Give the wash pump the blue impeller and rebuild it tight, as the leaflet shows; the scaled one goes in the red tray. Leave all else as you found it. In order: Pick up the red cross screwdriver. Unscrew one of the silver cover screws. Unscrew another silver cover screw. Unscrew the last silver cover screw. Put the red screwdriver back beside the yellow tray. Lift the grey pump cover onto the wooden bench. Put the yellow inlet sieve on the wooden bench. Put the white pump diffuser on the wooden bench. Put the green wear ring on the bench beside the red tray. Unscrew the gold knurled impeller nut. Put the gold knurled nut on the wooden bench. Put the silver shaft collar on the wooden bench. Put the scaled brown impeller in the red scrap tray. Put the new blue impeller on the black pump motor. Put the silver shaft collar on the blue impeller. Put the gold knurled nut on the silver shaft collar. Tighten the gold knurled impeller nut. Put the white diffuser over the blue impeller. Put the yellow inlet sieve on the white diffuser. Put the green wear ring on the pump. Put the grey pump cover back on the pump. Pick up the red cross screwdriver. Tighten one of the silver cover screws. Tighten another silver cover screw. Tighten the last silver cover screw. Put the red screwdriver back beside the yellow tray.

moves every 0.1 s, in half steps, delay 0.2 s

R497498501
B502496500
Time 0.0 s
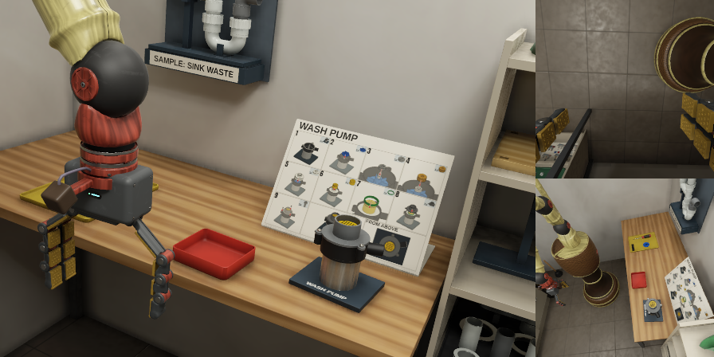C521 R460604411500600500407500537132e394459443

B509487500
B517475500
B525464500
B531455500
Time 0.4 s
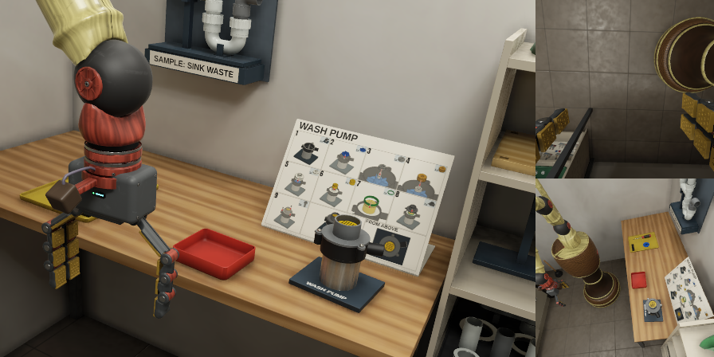C521 R462603411501600500407501537132e397459444

B534450499
B534449499
B532452500
B529459500
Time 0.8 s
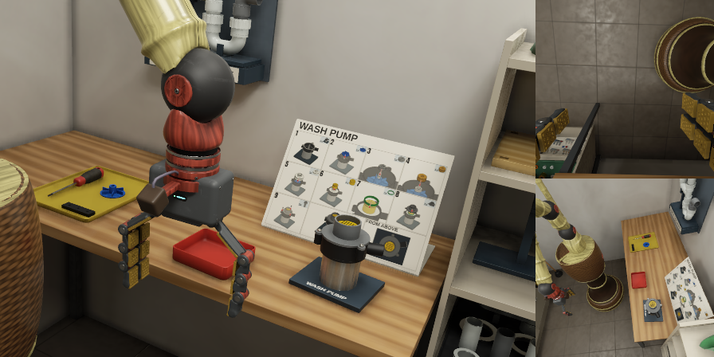C521 R486604417500600500407500537132e418459448

B522469500
B514480500
R492494497
hold
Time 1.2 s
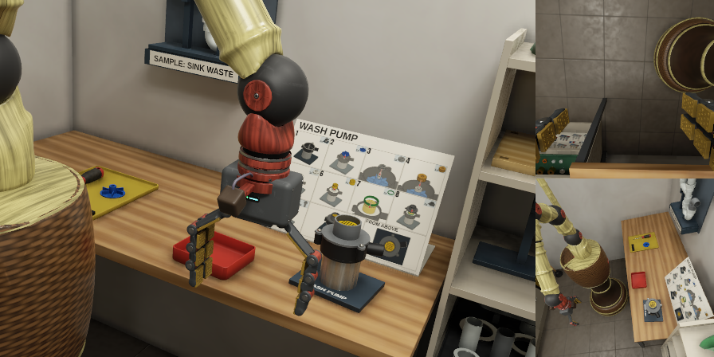C521 R505604421500600500407500537132e437459453

hold
hold
hold
hold
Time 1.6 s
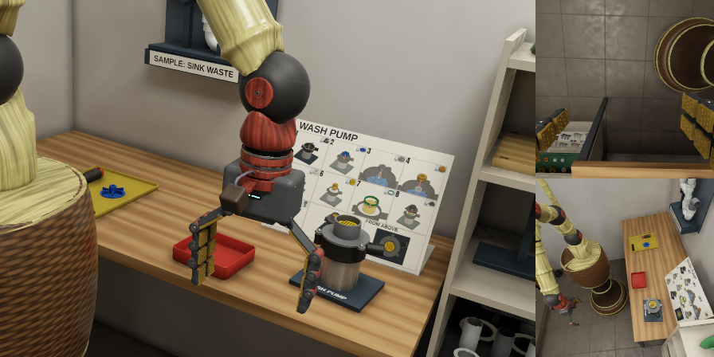C521 R504603421500600500407500538132e440458454

hold
hold
R491498520500500500460
R487502544500500500460
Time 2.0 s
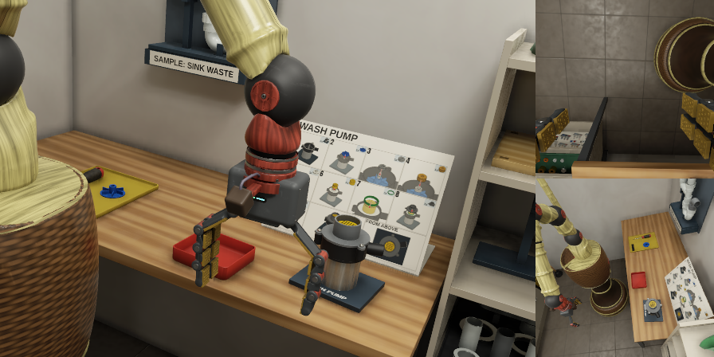C521 R506604421500600500407500537132e441459453

R481508577500500500460
R476510602
R470510620500502500500
R468510627501502498460
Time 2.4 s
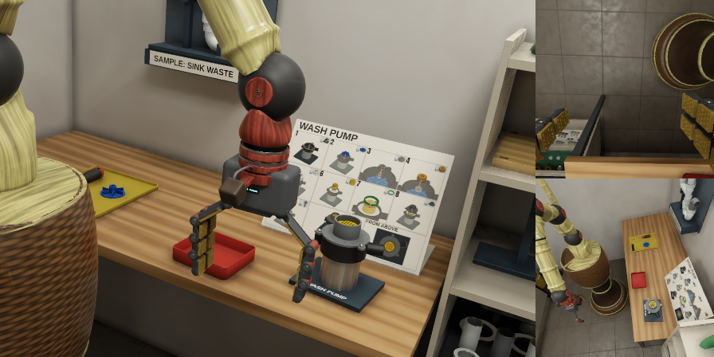C521 R503605432500600499407500538132e439458457

R466514627503502499460
R467514625503500499460
R467512625502500501460
R464512626502500501460
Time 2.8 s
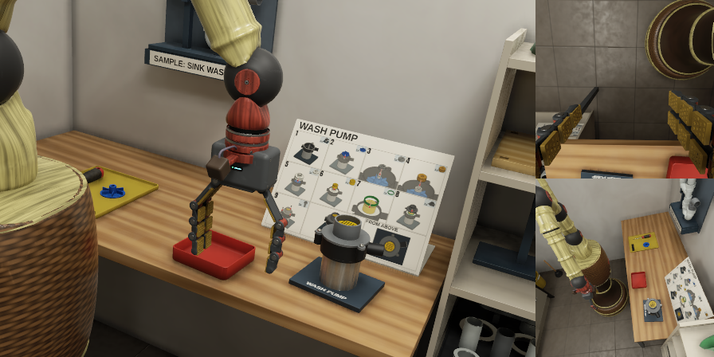C521 R497608459501600499408501539103e436455469

R461512626504502501465
R457514626
R454514623
R452512622
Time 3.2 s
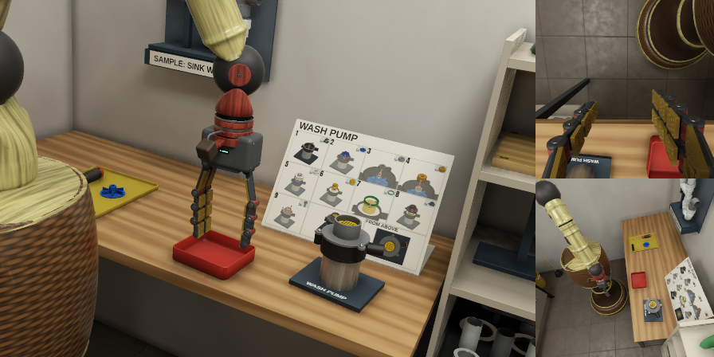C521 R490612485500600499408501540066e434455480

R449512623503502499500
R446514621
R441514620
R441512617
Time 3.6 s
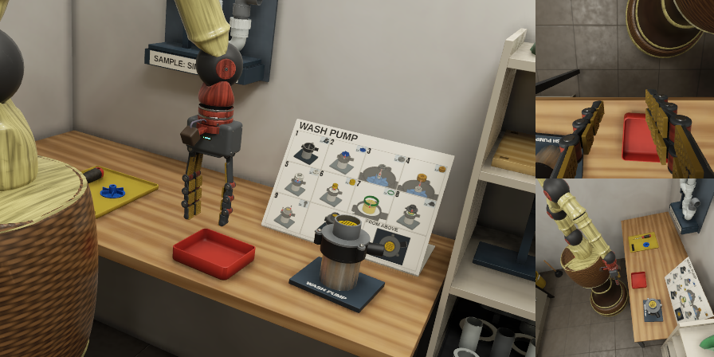C521 R481615511501600498409501541054e431455492

R436512617504502501500
R433514614
R432514613503502502500
R430514612
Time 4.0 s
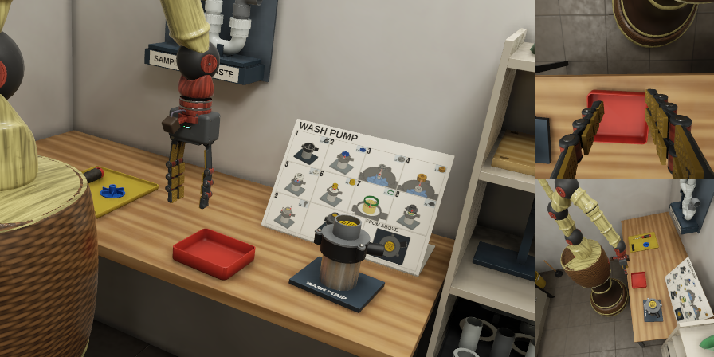C521 R468618536501600499409502542054e428457504

R427514613
R424514610
R422512606503502502500
R418512604
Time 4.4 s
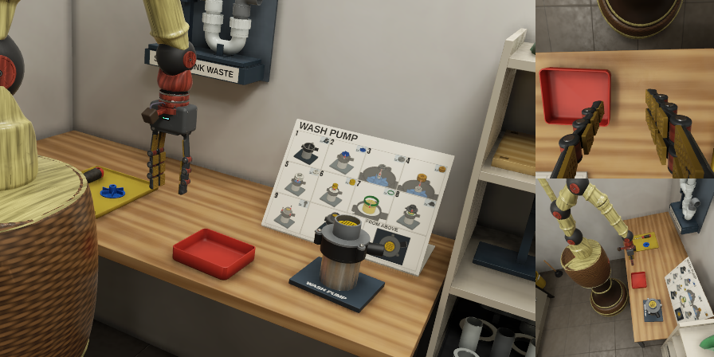C521 R454622559501600499409501542054e424461518

R417514603
R415514602502502501500
R413512601
R410512598
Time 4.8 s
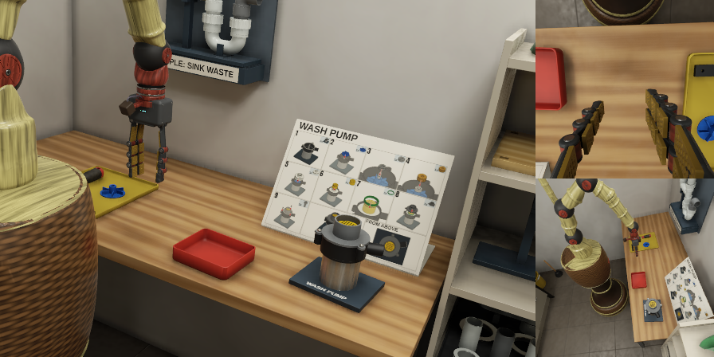C521 R437625581501600499410501543054e416465532

R408514594503502502500
R406514591
R406512591
R403512591
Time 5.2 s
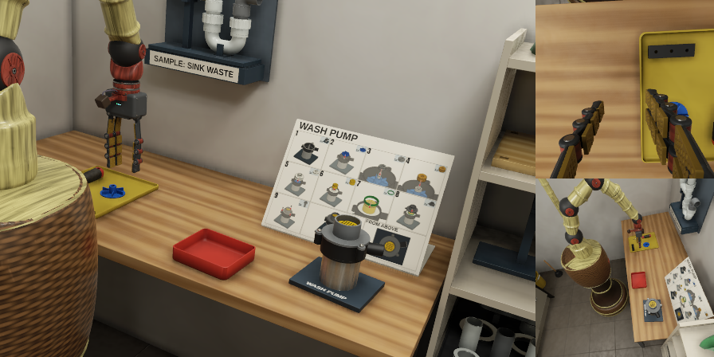C521 R418629602501600498411502545054e407471544

R404512589503502502500
R405512588
R412510582
R421510572
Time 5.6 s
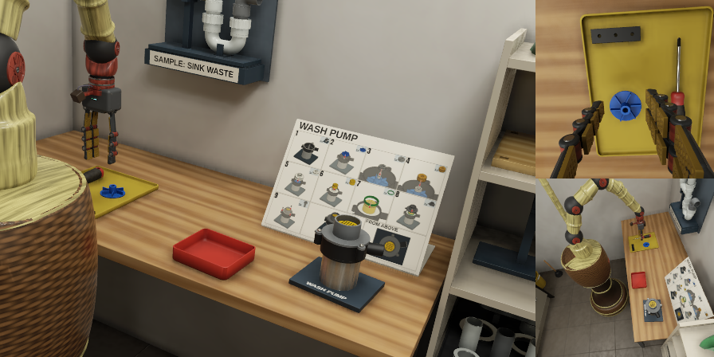C521 R398632621501600499411501545054e396479555

R444506553
R464502534
R484498516
hold
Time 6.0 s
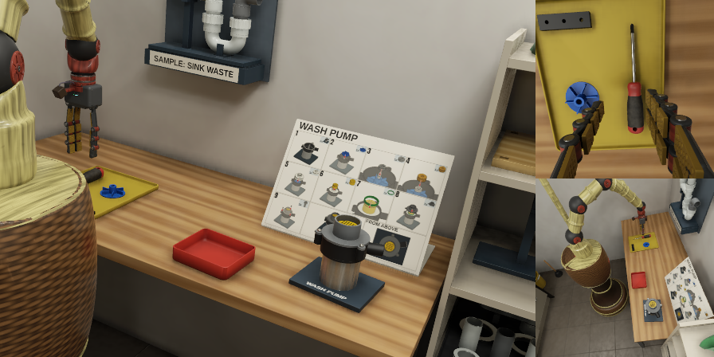C521 R384635634501600499411501545054e387487563

hold
hold
hold
hold
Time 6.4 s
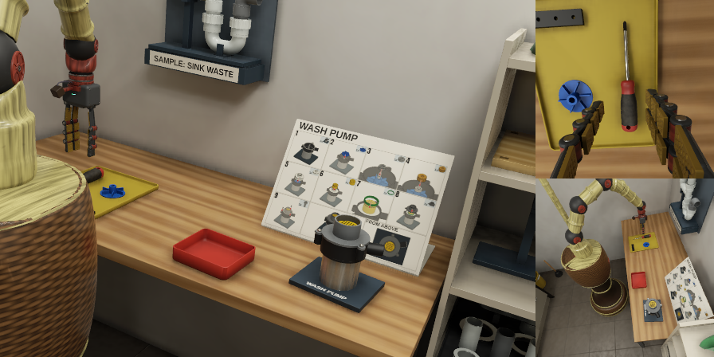C521 R382635636500600500411500545054e386488564

R502494497
hold
hold
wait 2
R505512511
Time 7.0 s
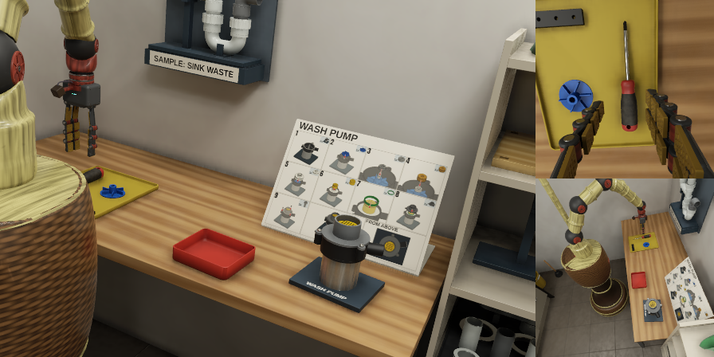C521 R383634636500600500411500545054e386488564

R508532523
R512554535
R513564541
R512566532
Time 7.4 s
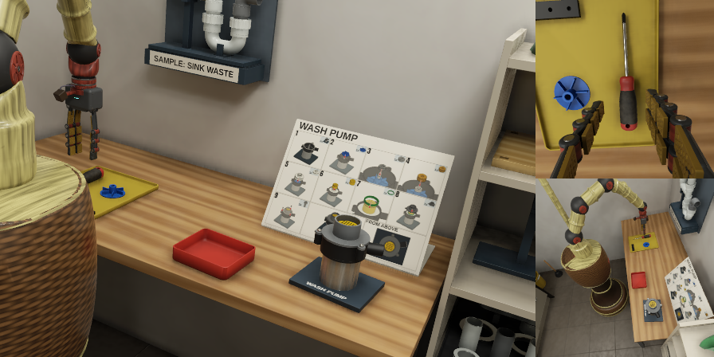C521 R383639639500600500411500545054e387491567

R507558517
R503546502
R502534497
R501520496
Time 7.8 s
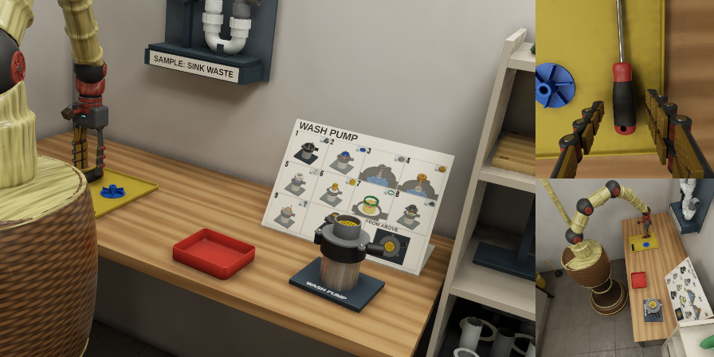C521 R385653645500600499411500545054e388504574

hold
hold
hold
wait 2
R502496497
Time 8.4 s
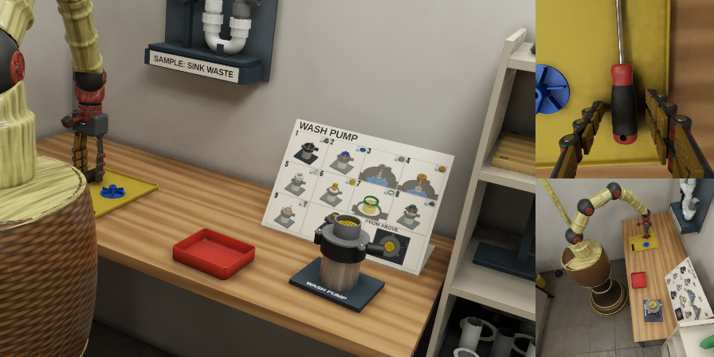C521 R385657645500600500411500545054e388508576

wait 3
R499498497
R499502497
R499506497
R502508497
R502508497
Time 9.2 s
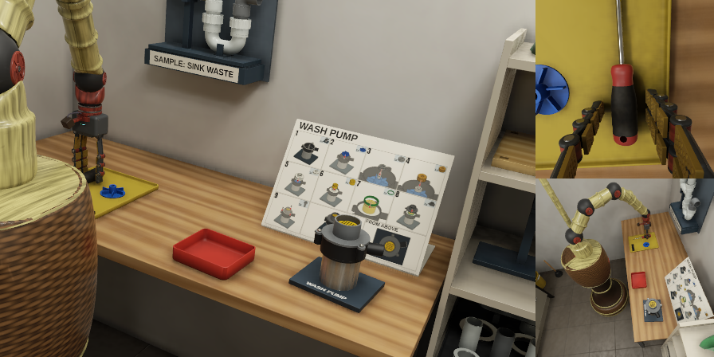C521 R385658645500600500411500545054e388508576

R502506497
R501496498
hold
hold
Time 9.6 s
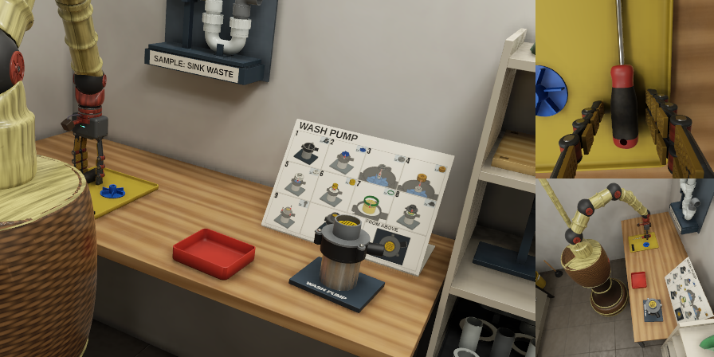C521 R385659645500600500411500545054e388509576

hold
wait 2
R502494497
R502492497
hold
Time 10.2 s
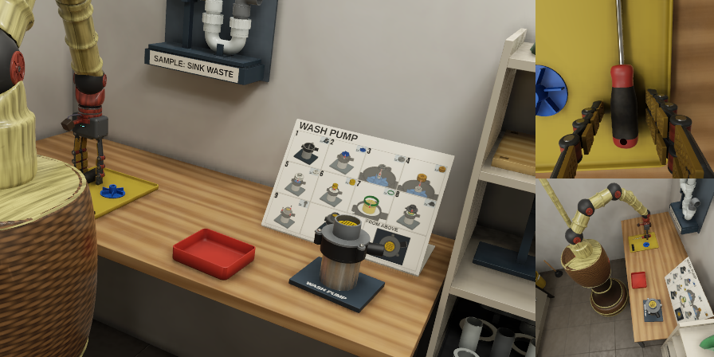C521 R385659645500600500411500545054e388509576

hold
hold
R499496497500500500467
hold
hold
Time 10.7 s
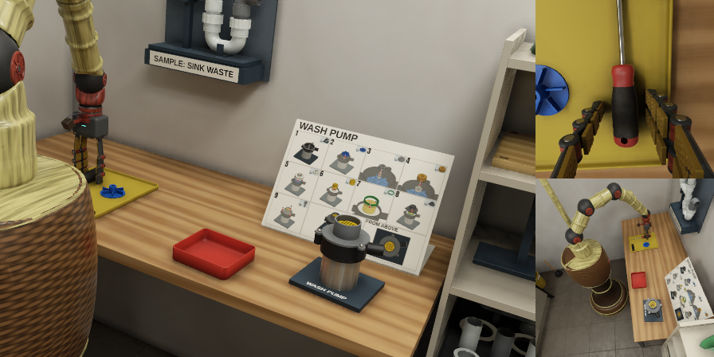C521 R385658645500600500411500545054e388509576

hold
hold
hold
hold
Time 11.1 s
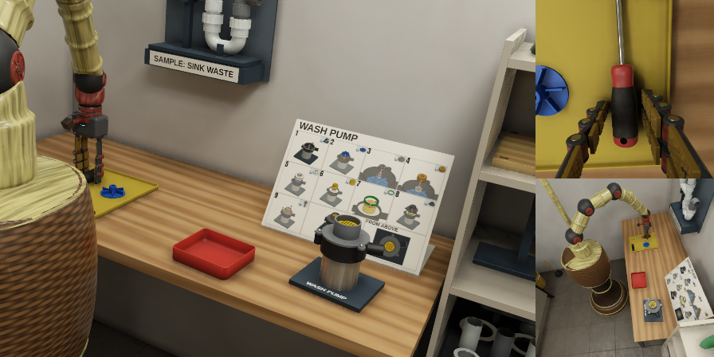C521 R385658645500600500411500545040e388509576

hold
hold
hold
R501486498
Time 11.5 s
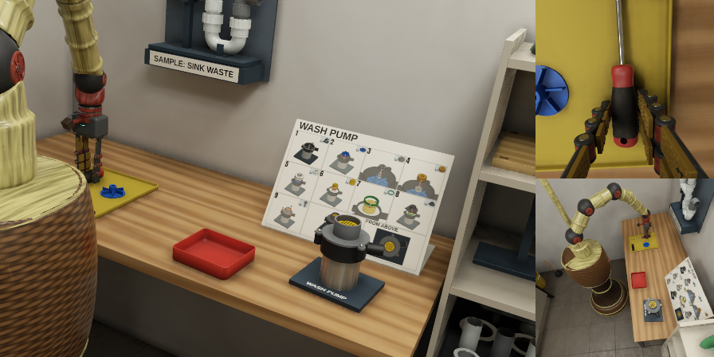C521 R385658645500600500411500545032e388509576

R501466498
R501442498
R502426497
R516424487501508491500
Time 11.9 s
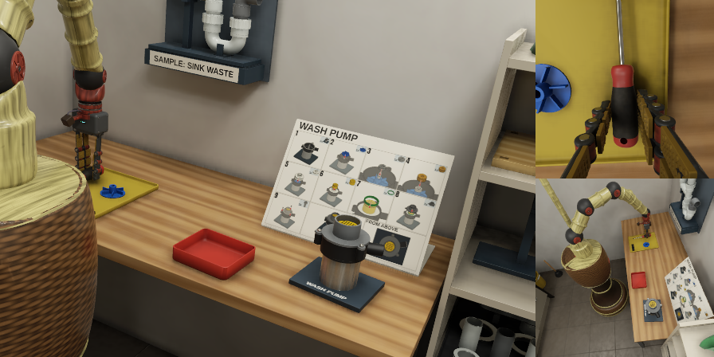C521 R385654645500600500411500545032e388507575

R541434472504518476500
R563450458509528462500
R578462447511536452500
R586468443513540446500
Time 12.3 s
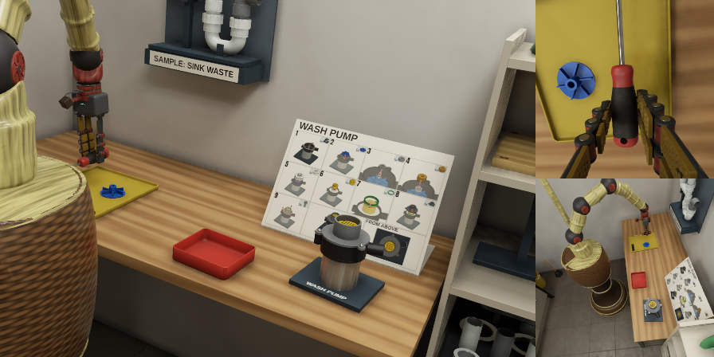C521 R391641642510599502415508553032e387495569

R598468436514546437500
R608464431516552431500
R615460429518554428500
R616458427518554428500
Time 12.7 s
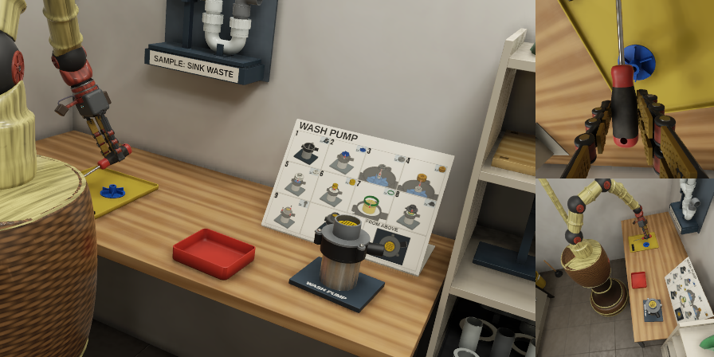C521 R409634629548587502443530577032e383491563

R614460423518552428500
R612460422518552428500
R612460422518554428500
R611462421518554428500
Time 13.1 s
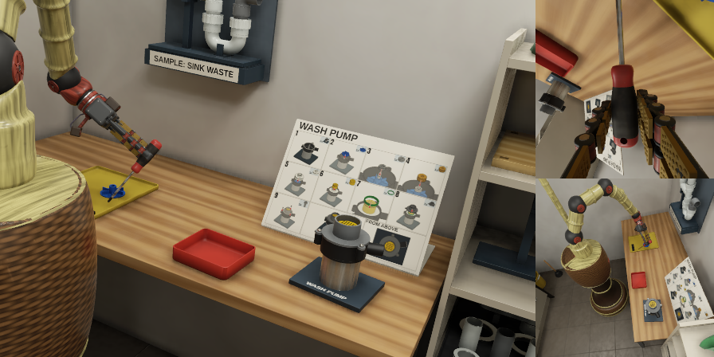C521 R433627614582555485494535594032e381499565

R606464425516550431500
R594468431514546437500
R572482445511536452500
R546502461508524467500
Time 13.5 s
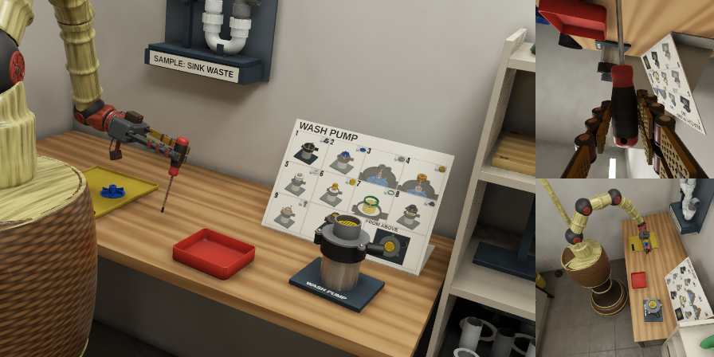C521 R455619599589516456542515590032e390517573

R523518477504512481500
R508526488
R503520495
hold
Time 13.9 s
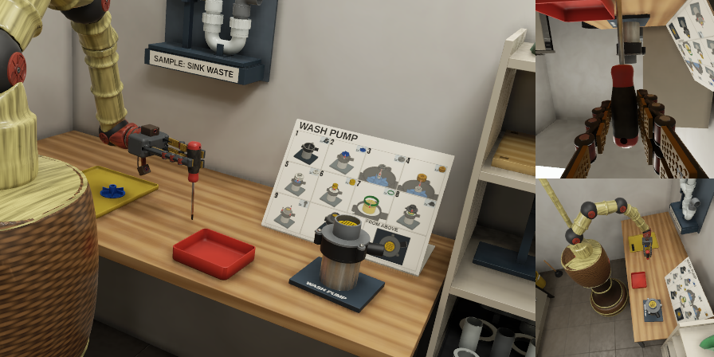C521 R463621592582500443557500582032e400530577

R502498497
hold
R501498498500500500505
R501502498
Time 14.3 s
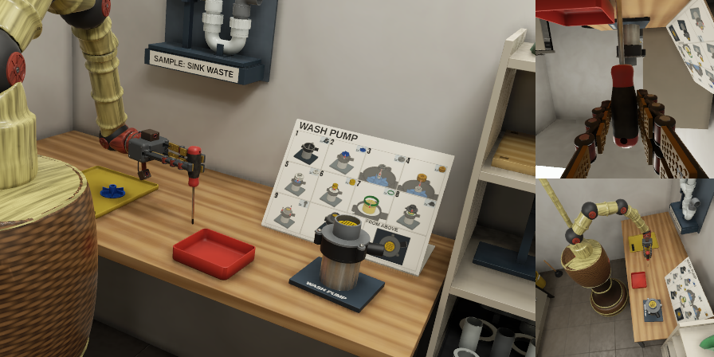C521 R463623592582500443557500582032e401533577

R501504498
R501506496
R501506496
R501508496
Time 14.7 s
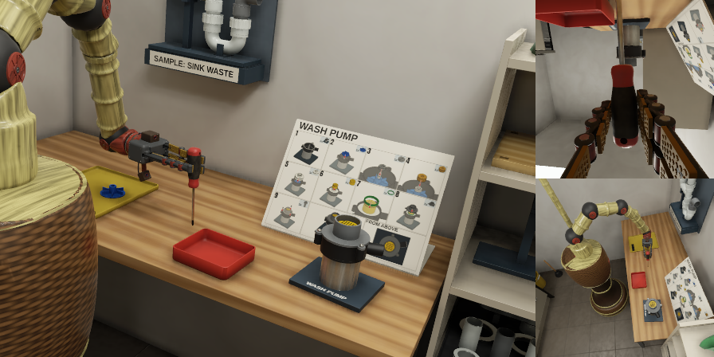C521 R463624592582499443557500582032e401534577

R501508498
R501508498
R502496497
R502496497
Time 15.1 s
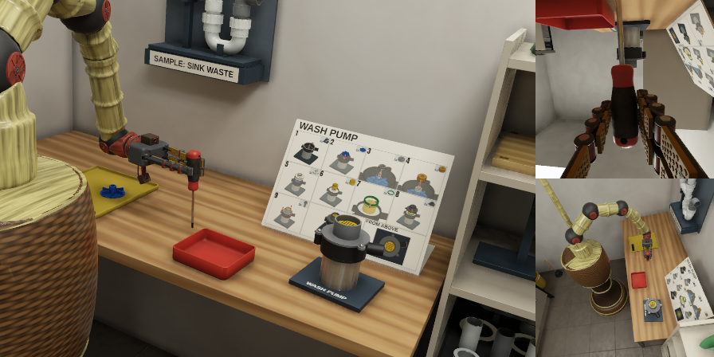C521 R463625592582499443557500582032e401535578

hold
hold
hold
hold
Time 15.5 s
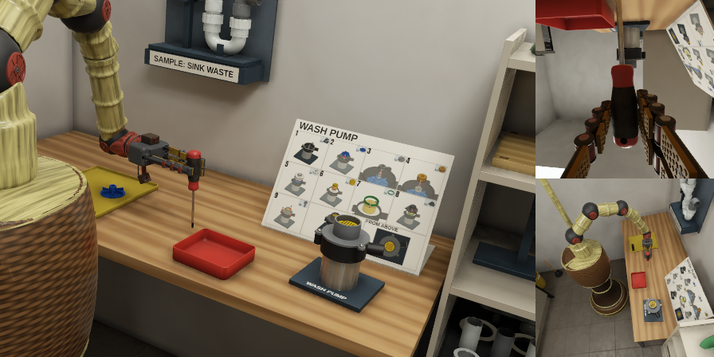C521 R463625592582500443557500582032e401535578

R501500498
R502502497502500504500
R502502497512500518500
R501502496525500534500
R501502496531500543500
R501504496531500546500
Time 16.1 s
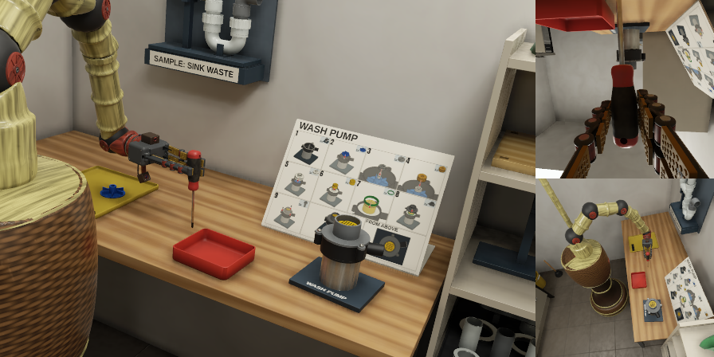C521 R463625592583504444556500583032e401532577

R502504497529502547500
R501506498530502545500
R502508497530502545500
R502510494531500546500
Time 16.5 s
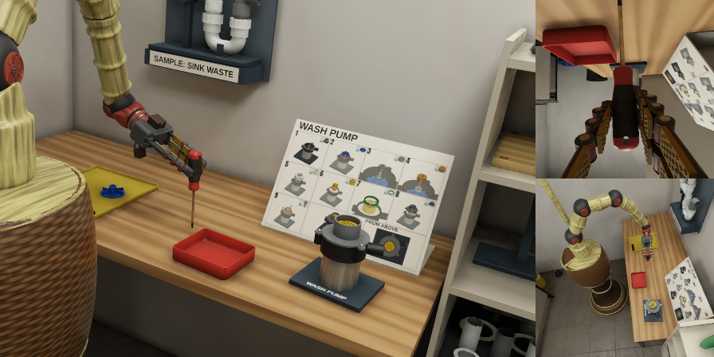C521 R463625592576540449556500583031e403510569

R503510492533500547500
R501512491531502546500
R501512491531502546500
R501514491531500546500
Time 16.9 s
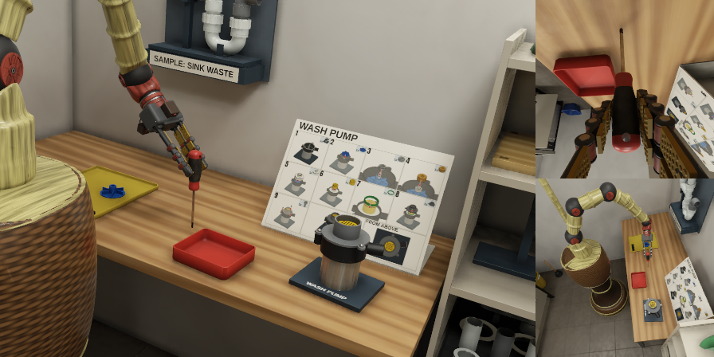C521 R464624592558571460556500583032e409493557

R502514489531500546500
R502514489531500546500
R502516489531500546500
R504516491528500544500
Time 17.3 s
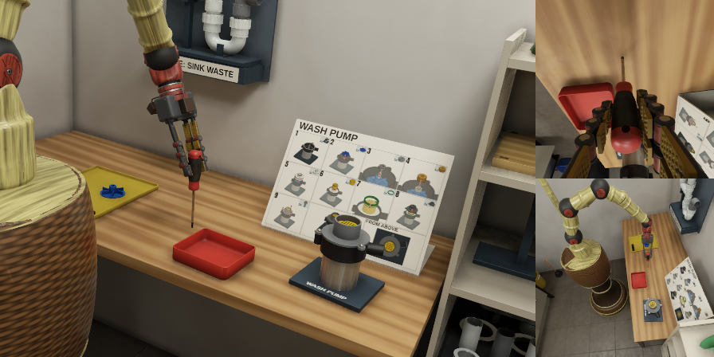C521 R464624592533592477556500583031e417481545

R501516491519500528500
R500516493
hold
hold
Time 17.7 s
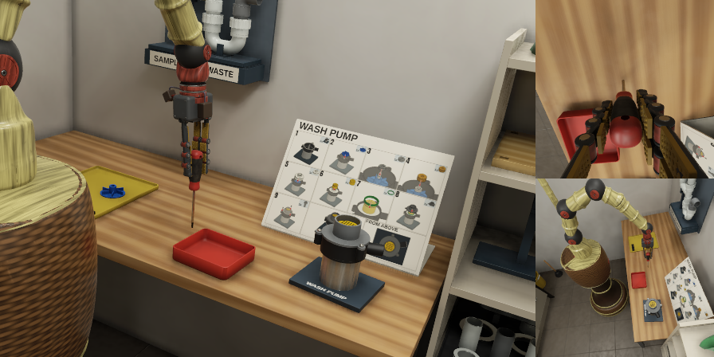C521 R465624592507600495556500583031e426476537

R497516493502500501490
hold
hold
hold
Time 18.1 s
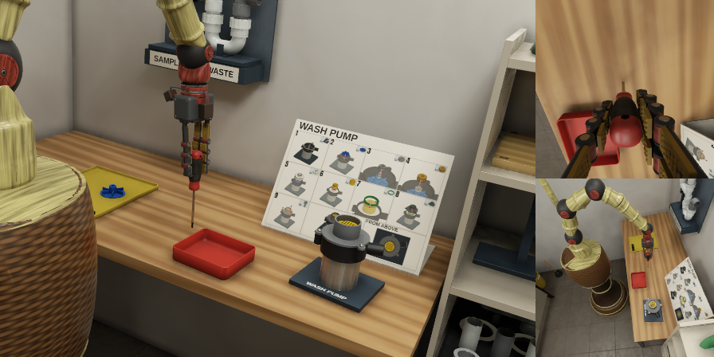C521 R465624592506600495556500583031e426476537

hold
hold
R497512493
R498496492502502501500
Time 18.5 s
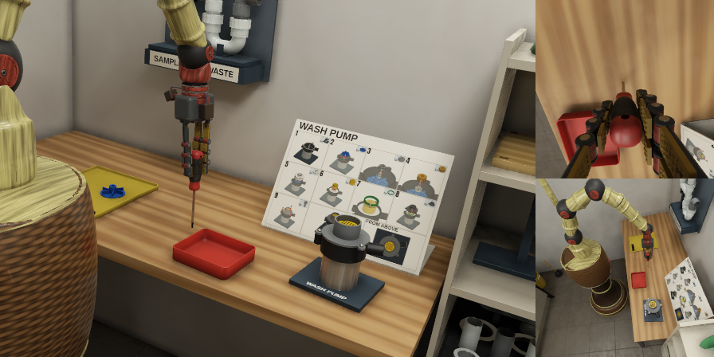C521 R465624592506600496556500583031e426476536

R504476488502504501500
R523452477502514501500
R546438461500526500500
R571442442502538501500
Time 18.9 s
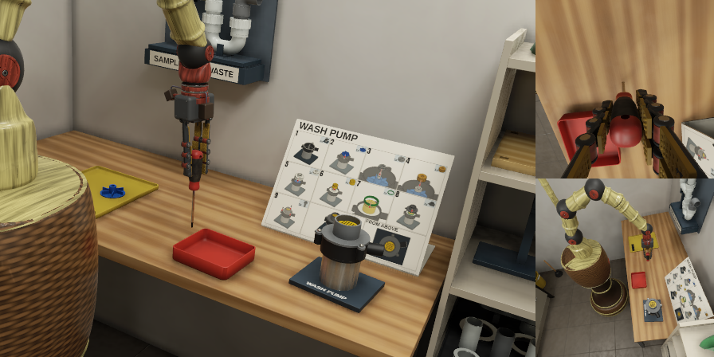C521 R465623591506600496557500582030e426474535

R589448430502548501500
R597450426502554501500
R599450427501554498500
R597450426501554498500
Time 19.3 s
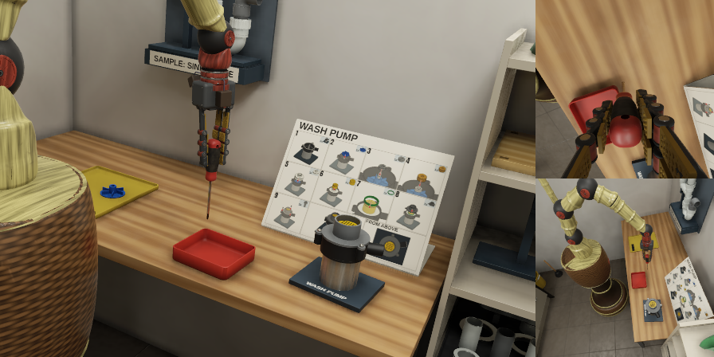C521 R478612580504600497576499565030e429468525

R596450425500554500500
R597450426500554500500
R597450426501554498500
R597450426501554498500
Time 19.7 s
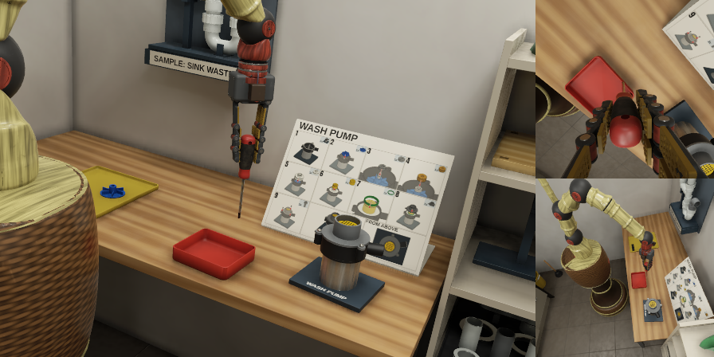C521 R499602565502600497595499531030e436465515

R594450427501554498500
R596450428501552498500
R593450428501552498500
R587452434500548500500
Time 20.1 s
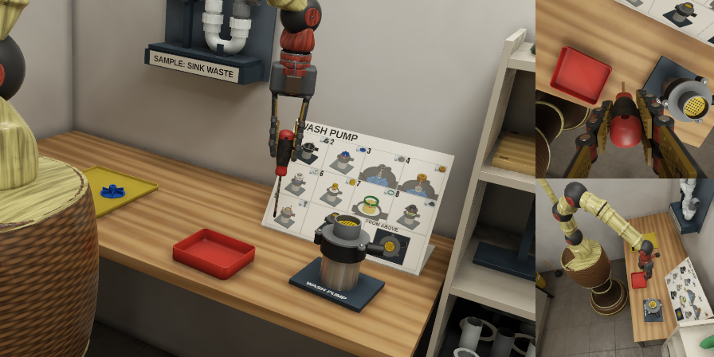C521 R519592549500600499600500492030e443464507

R575458440500544500500
R555470455500532500500
R534478472501520498500
R514488487499510497500
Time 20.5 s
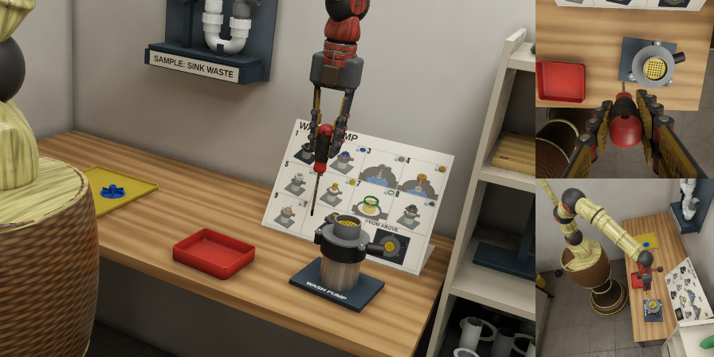C521 R538583535499600500591501459030e451466501

hold
hold
hold
hold
